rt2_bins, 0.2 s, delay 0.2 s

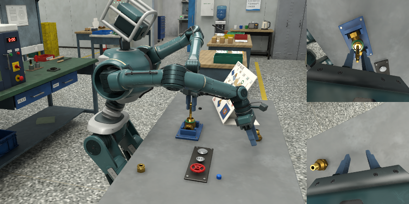R 653 -166 895, 40 -8 -91, -17 -99 1, 48. L 357 1 950, 0 1 -100, 84 -54 0, 23. Base. Camera 557 -1316 1434, -27 91 -32, 96 28 -1

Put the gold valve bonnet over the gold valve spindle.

0 128 149 135 128 128 128 144 128 131 153 128 128 116 202 128 128 128
